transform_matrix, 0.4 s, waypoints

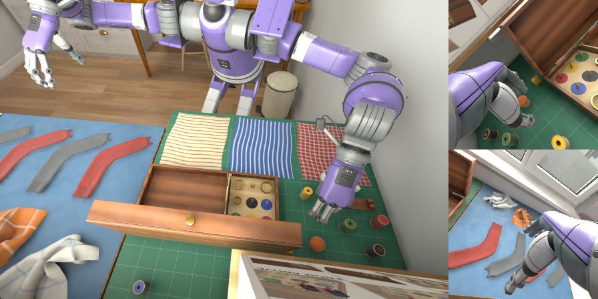R 497 -295 1038, 0 0 -100, 100 0 0, 96, tips 15 -12 123, 21 106 124, 4 106 125, -13 107 122. L 548 449 879, 0 0 -100, -100 3 0, 48, tips 15 -16 124, 23 -78 126, 6 -78 126, -10 -40 66. Base. Camera 818 304 1379, -55 -21 -81, -36 93 0
right matrix: 0.000 1.000 0.000 0.497 1.000 0.000 0.000 -0.295 0.000 0.000 -1.000 1.038; gripper: 0.096; thumb: 0.015 -0.012 0.123; index: 0.021 0.106 0.124; middle: 0.004 0.106 0.125; ring: -0.013 0.107 0.122
left matrix: -0.033 -0.999 0.000 0.548 -0.999 0.033 0.002 0.449 -0.002 0.000 -1.000 0.879; gripper: 0.048; thumb: 0.015 -0.016 0.124; index: 0.023 -0.078 0.126; middle: 0.006 -0.078 0.126; ring: -0.010 -0.040 0.066
base: 0.000 0.000 0.000

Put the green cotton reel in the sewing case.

left matrix: 0.446 -0.895 -0.003 0.539 -0.895 -0.446 0.001 0.538 -0.002 0.002 -1.000 0.862; ring: -0.010 -0.041 0.065
